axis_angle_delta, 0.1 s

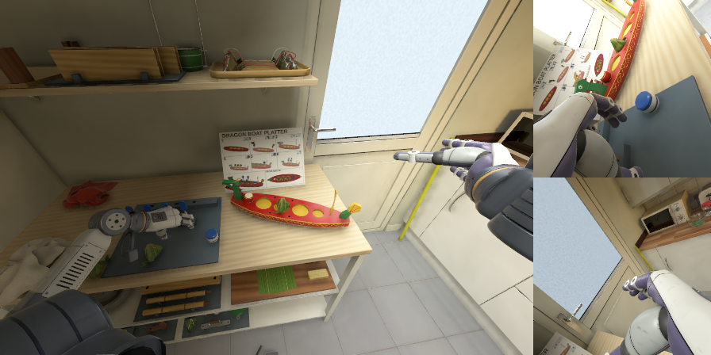R 539 -111 489, 71 63 -33, 67 -75 1, 96, tips 15 -12 123, 21 106 124, 4 106 125, -13 107 122, -28 104 102. L 391 490 101, 29 14 -95, -80 59 -15, 63, tips 15 -8 124, 23 -86 125, 7 -86 125, -10 -40 66, -21 -39 60. Base. Head 24 38. Camera 129 35 673, 72 32 -62, 40 -91 0

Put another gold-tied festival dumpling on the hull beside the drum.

right position: 0.0 0.0 0.0; rotation: -0.69 0.29 -0.67 0.1
left position: -4.3 4.0 0.6; rotation: 0.49 -0.02 0.87 2.3; gripper: 6.3; thumb: 0.0 0.0 0.0; index: 0.0 0.0 0.0; middle: 0.0 0.0 0.0; ring: 0.0 0.0 -0.1; little: 0.0 0.0 0.0
base: 0.0 0.0 0.0
